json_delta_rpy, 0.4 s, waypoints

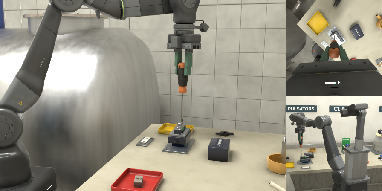R 589 212 246, -1 -1 -100, 75 -66 0, 31. Camera 661 -903 367, -18 97 -18, 98 18 0

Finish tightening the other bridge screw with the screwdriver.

{"arm": {"position": {"x": 0.5, "y": -1.5, "z": 2.5}, "rotation": {"roll": 0.1, "pitch": -0.4, "yaw": 3.4}, "grip": 0.14}}
